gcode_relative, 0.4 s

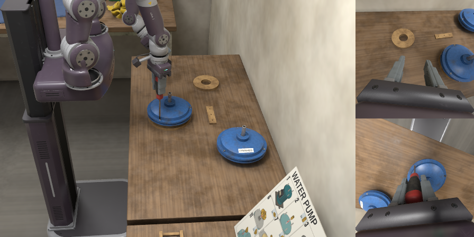R 322 -75 200, -1 0 -100, -47 88 0, 31. L 368 250 170, 68 -25 -69, -34 -94 0, 48. Base. Camera 261 -1403 1080, 8 79 -61, 100 -9 2

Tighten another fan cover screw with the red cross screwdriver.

T1 G91 G1 X2.0 Y-1.9 Z-0.8 A0.6 B0.0 C50.5 S1.4
